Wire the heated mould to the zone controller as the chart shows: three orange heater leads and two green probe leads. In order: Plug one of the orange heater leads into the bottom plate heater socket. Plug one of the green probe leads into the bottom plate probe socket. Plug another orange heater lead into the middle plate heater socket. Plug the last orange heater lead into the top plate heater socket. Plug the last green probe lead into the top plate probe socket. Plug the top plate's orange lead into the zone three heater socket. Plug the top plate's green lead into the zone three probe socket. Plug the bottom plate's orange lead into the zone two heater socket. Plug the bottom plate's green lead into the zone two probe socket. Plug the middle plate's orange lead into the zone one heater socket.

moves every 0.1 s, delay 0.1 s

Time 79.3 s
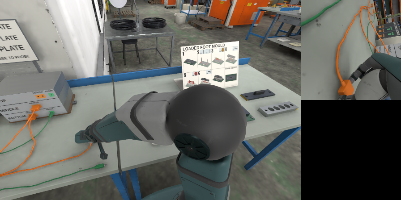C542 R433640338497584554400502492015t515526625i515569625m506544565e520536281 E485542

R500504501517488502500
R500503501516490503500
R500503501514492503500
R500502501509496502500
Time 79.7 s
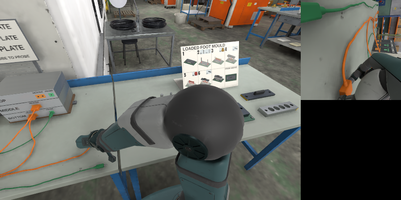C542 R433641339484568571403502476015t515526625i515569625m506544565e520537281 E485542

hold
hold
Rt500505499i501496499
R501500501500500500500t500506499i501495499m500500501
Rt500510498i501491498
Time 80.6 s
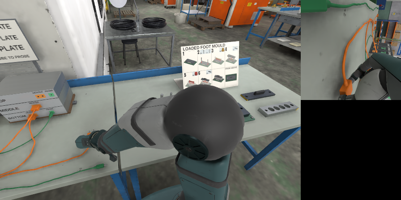C542 R432638340481564574404502474015t515527624i515569625m506544564e520537280 E485542

R482459505500499500500
R470458509499499500500
R457461513498499500500
R447470516498499500500t501513497i501487497m500500499
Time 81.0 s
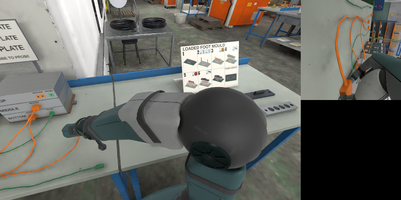C542 R422621343480565573404502472015t515527624i516569625m506545563e524536278 E485542

R442479517497499500500t502516496i502485496
R440483516497499500500t502518495i502482495
R437483515497499500500t502520494i503480494
R437483513498498500500t502523493i503478493
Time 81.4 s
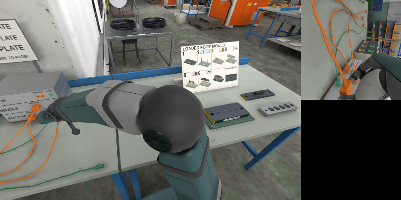C542 R398612350480569570404502471015t515527624i515568625m506545563e510540284 E485542

R440485511498498500500t503525492i504476492
R449487508498499500500
R460490506498499501500
R477494502
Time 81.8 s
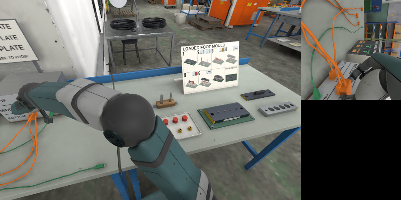C542 R375606354480571567405502470014t514528624i518568625m506545563e493550292 E485542

hold
Rt504522493i500479493
R500500500t504514496i499486496
R500500500500500500500t503511497i499489497
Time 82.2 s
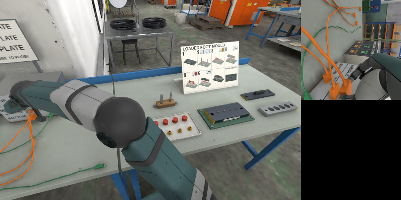C542 R371605354479571567405501469014t514527624i516568625m506545563e488553293 E485542

R500500500
Ri501489498
R500500502
R501500508500500498500
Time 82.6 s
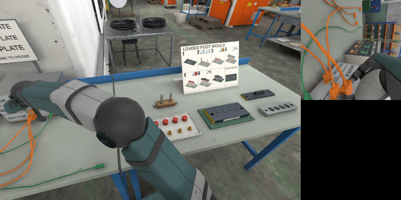C542 R371605354479571567405501469015t516527624i515569625m506545563e488553293 E485542

R502500515500501496500
R502500519500501495500
R501500519500501495500
R500500515500501496500
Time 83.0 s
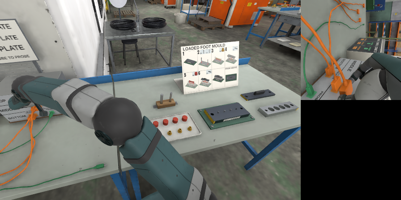C542 R372605360484572567405506470015t516527624i515569626m506545563e486556296 E485542

R499500512t501513497i502487497
R497500509500501500500t500512497i502488497
R496500508
R496501508500501500500
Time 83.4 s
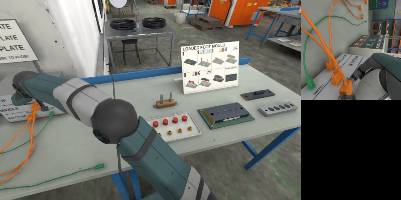C542 R371605365486573567405508472015t515527624i515569626m506545563e483559299 E485542

R498499508500501500500
R499498506t499514496i502486496
R500499504t498517495i502484495
Rt498520494i502482495
